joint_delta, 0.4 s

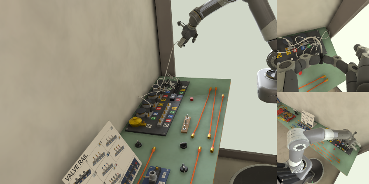R joints 17 21 -14 99 -14 30 81, 650 -357 376, 43 -38 -82, -43 -88 19, 5, tips 0 -19 158, 30 95 176, 0 9 160, -30 94 176. Torso joints 878. Base. Camera 273 1548 1019, 33 -82 -46, -94 -32 -12

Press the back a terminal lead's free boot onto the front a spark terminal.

R470508460578568252594495t500510495i500500500m500485491r500501500
